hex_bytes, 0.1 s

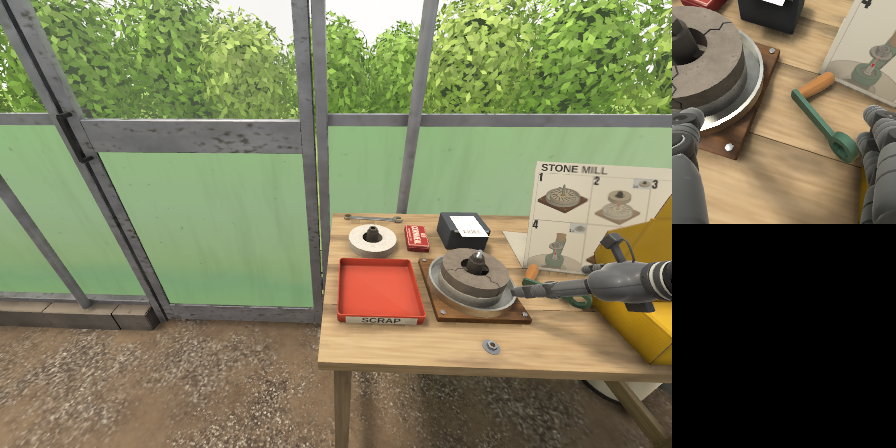R 489 439 439, -9 72 69, 98 -6 20, 152, tips 0 -93 176, 15 90 178, -15 90 178. Base. Head 7 32. Camera 1332, 0 54 84, 100 1 0

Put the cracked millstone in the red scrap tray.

8297EF7E0800800800000800800800800800800800800800800800800800800
